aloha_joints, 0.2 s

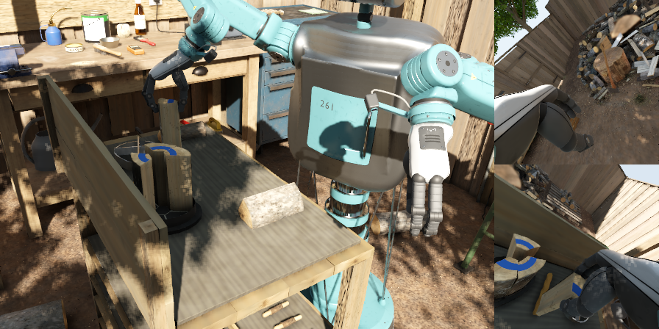R joints 142 44 -124 113 81 -90 108, 506 -285 232, 0 -2 -100, 68 -73 1, 44, tips 16 15 124, 21 73 125, 4 74 125. L joints 98 52 -68 97 52 -99 62, 586 350 243, 3 8 -100, -87 -48 -7, 47, tips 16 -15 125, 21 -78 126, 4 -78 126. Torso joints 283. Base. Camera 1174 482 620, -69 -54 -48, -62 78 2
[1.703, 0.907, -1.188, 1.695, 0.900, -1.721, 1.089, 0.49, 0.016, -0.015, 0.125, 0.021, -0.078, 0.126, 0.004, -0.078, 0.126, 2.474, 0.769, -2.164, 1.978, 1.413, -1.563, 1.886, 0.46, 0.016, 0.015, 0.124, 0.021, 0.073, 0.125, 0.004, 0.074, 0.125, 0.283, 0.000, 0.000, 0.000]

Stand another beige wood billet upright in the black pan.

[1.701, 0.908, -1.188, 1.695, 0.900, -1.719, 1.089, 0.50, 0.016, -0.015, 0.125, 0.021, -0.079, 0.126, 0.004, -0.078, 0.126, 2.404, 0.667, -2.172, 1.755, 1.441, -1.589, 1.928, 0.30, 0.016, 0.030, 0.122, 0.021, 0.064, 0.124, 0.004, 0.068, 0.123, 0.284, 0.000, 0.000, 0.000]
